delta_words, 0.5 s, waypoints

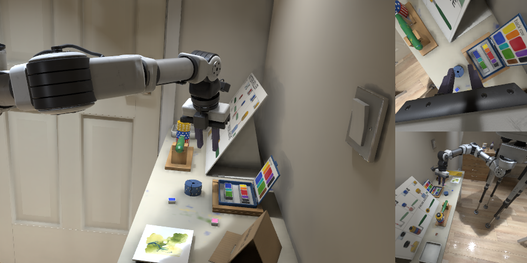R 55 324 908, 14 95 29, 92 -2 -38, 32. Base. Camera 464, 3 31 95, 100 -9 0

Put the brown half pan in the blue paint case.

R left 101 away 164 tipaway 1 cw 28 B500500500
